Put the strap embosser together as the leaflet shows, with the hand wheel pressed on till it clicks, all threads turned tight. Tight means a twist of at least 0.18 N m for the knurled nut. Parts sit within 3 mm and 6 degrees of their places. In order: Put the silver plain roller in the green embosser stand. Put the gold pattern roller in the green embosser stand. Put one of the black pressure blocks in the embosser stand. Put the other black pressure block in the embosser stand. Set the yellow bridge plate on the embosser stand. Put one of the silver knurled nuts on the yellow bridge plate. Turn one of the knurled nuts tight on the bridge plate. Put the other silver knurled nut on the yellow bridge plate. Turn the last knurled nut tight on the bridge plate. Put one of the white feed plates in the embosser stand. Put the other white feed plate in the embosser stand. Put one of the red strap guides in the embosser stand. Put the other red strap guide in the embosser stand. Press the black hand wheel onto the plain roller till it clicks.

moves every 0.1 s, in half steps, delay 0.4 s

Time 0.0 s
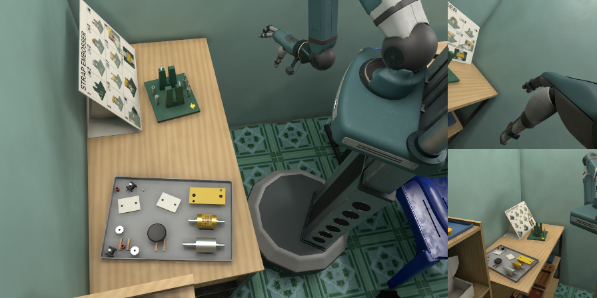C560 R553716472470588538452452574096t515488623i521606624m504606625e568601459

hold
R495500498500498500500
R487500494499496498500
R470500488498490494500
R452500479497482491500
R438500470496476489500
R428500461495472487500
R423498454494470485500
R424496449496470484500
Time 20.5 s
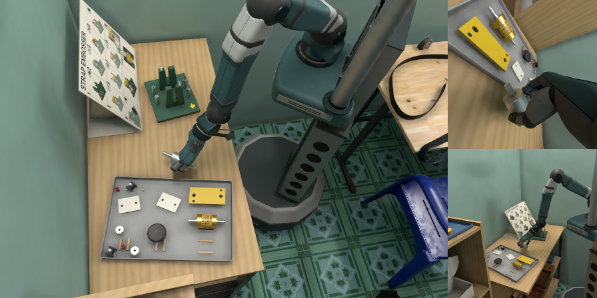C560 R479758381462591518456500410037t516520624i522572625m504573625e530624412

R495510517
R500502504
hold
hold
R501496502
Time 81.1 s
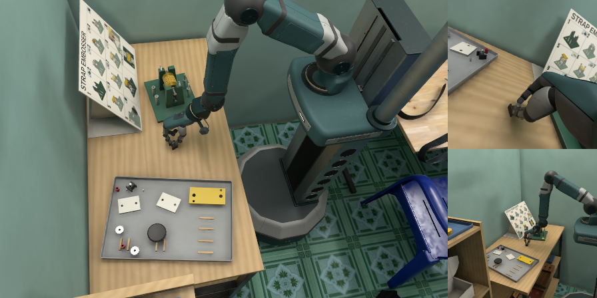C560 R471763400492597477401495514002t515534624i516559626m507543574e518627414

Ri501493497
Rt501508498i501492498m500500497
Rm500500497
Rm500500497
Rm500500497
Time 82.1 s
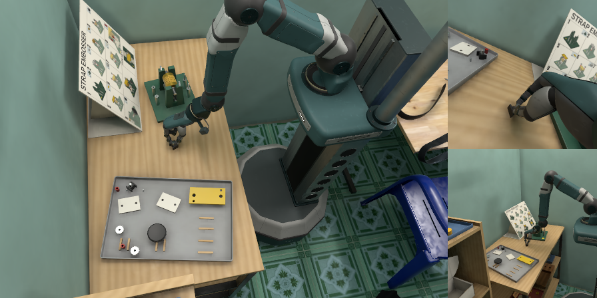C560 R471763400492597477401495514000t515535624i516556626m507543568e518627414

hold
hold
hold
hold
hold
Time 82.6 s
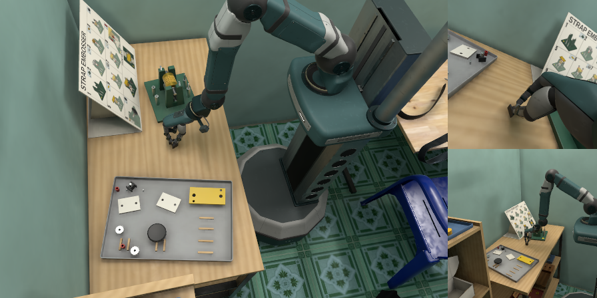C560 R471760400492597477401495514000t515535624i516556626m507544565e519625415

hold
R501494502
R498484507500502500500
R498470524500504500500
R499456543502508499500
R498446565502512499500
R497442578502516499500
R497440584503518501500
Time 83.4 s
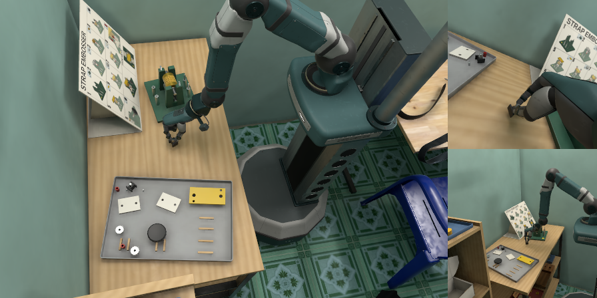C560 R471758401492597477401495515000t515535624i516556626m507545564e520623415

R498438586503518501500
R496438587504516500500
R496440587504516499500
R498442586502518499500
R498448582502516499500
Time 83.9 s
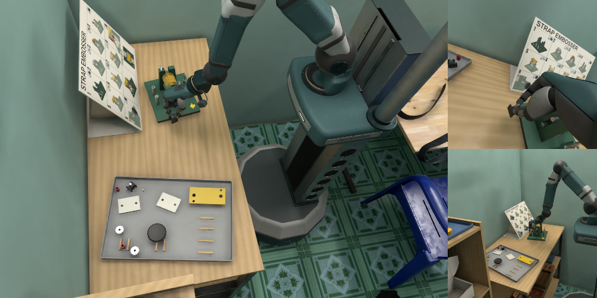C560 R470743419489597479404494527000t515535624i516556626m507545564e529611425

R498466565502512499500
R498486546502508499500
R497502527
R500508513
R502508506
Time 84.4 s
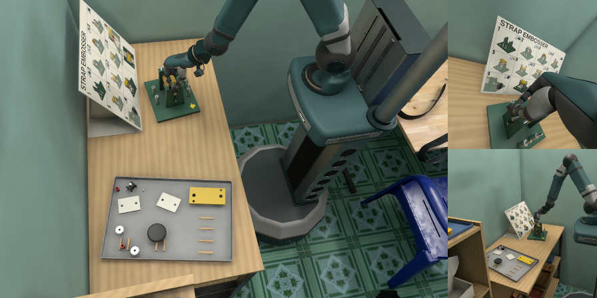C560 R470729440486598483409494541000t515535624i516556626m507545564e542601433

R501504502501500502500
hold
R500500500500500500500
hold
hold
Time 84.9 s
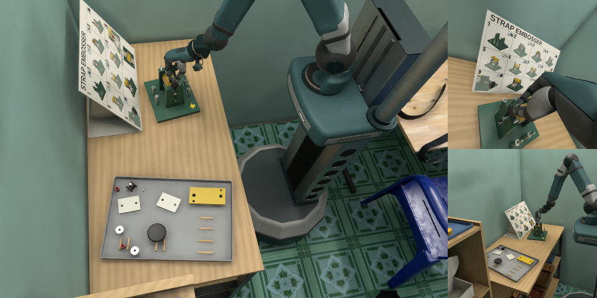C560 R469729444486598484410494543000t515535624i516556626m507545564e543601435

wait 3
R500502500
R503508501
R503510501501500502500
R500512500
R500510500
R500510500
R500510500
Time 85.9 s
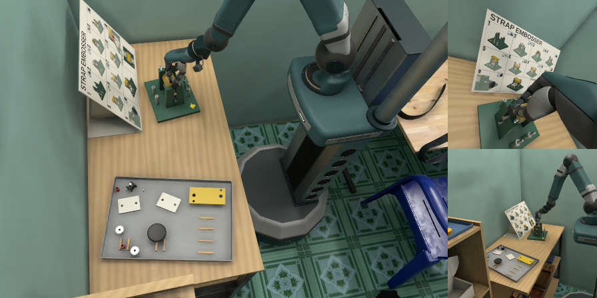C560 R470730445486598485410494543000t515535624i516556626m507545564e542602436

R499510503
R498508505500502500500
R498506507
R500508506500502500500
R500510504
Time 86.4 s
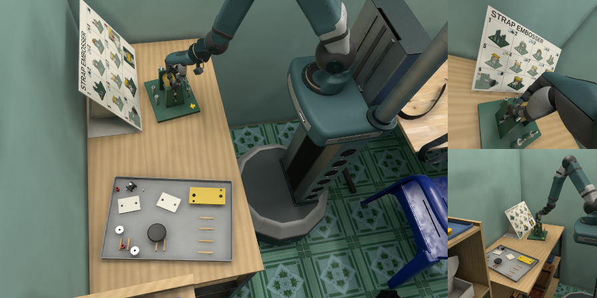C560 R469733445485598485410493543000t515535624i516556626m507545564e540603436

R499510503
R499508503
R501508502
R501508497
R502506493500498500500
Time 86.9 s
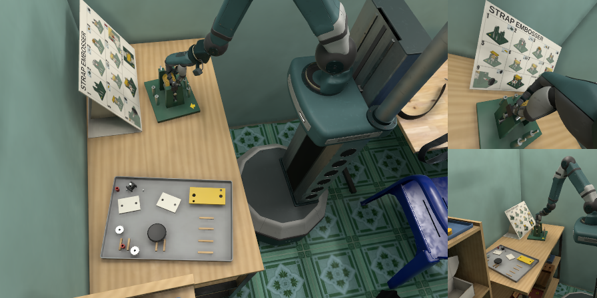C560 R469735446485598485411493544000t515535624i516555626m507545564e538605437

hold
hold
hold
Rt501505499i501496499
Rt500501500i500499500
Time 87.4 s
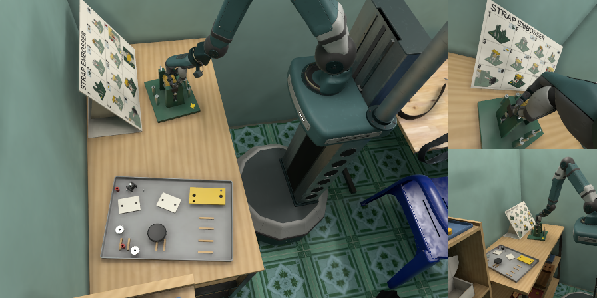C560 R469737445485598485410493544000t515535624i516555626m507545564e536606437

Rt500498500i500502500
Rt500496500i499504500
Rt500494499i499507499m500500502
Rt500496499m500501504
Rt500499500i500503500m500500505
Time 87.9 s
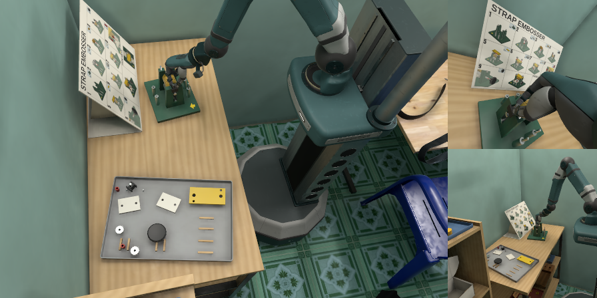C560 R469737445485598485410493544001t515535625i516557626m507545564e536606437

Rm499500504
Rm499498505
Rt500501500
Rm500499504
hold
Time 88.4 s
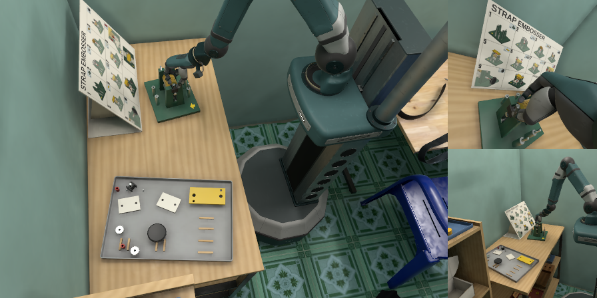C560 R469737445485598485410493544009t515530624i515563626m507545568e536606437

hold
R500492500
R499484498
R500478494502496499500
R496476484504492500500t500495500i499505500
R490488467507484502500t500491500i499509500
